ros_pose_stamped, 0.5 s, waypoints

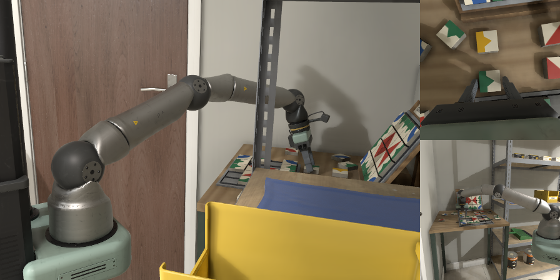R 792 -44 15, 20 -28 -94, -80 -60 0, 56. Base. Camera -231 -885 443, 56 78 -27, 82 -58 3
pose: {position: {x: 0.7920, y: -0.0438, z: 0.0151}, orientation: {x: 0.881, y: -0.440, z: 0.155, w: 0.080}}
gripper: {position: 0.0560}
base: {forward: 0.0000, left: 0.0000, turn_left: 0.000}

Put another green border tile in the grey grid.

pose: {position: {x: 0.7919, y: -0.0439, z: 0.0172}, orientation: {x: 0.881, y: -0.441, z: 0.154, w: 0.075}}
gripper: {position: 0.0370}
base: {forward: -0.0001, left: 0.0001, turn_left: 0.000}
